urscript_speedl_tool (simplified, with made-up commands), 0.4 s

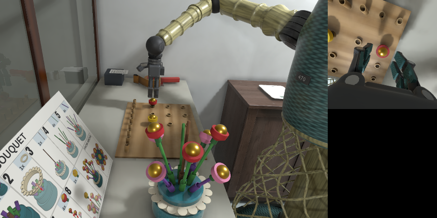R -26 448 1074, 0 100 0, -3 0 100, 60. Base. Camera 1324, 3 45 89, 100 -6 0

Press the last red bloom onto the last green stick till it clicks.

speedl(in_tool([-0.001, 0.003, 0.011, 0.00, 0.00, 0.00]), a=5)
rq_move(118)
set_base([0.000, 0.000, 0.000])
